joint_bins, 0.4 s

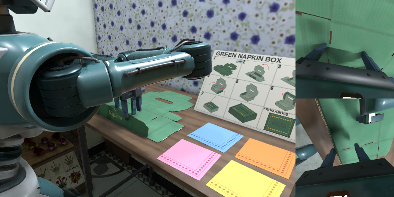R joints 96 25 -99 112 90 -82 -2, 384 -48 63, 5 -1 -100, 100 -1 6, 60. L joints 81 28 -91 97 81 -86 69, 453 81 15, 1 0 -100, -2 -100 0, 110. Torso joints 330. Base. Camera -130 -625 421, 67 64 -37, 69 -73 -1

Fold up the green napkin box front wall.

122 125 124 116 121 132 120 83 128 128 128 127 128 128 129 255 128 128 128 128
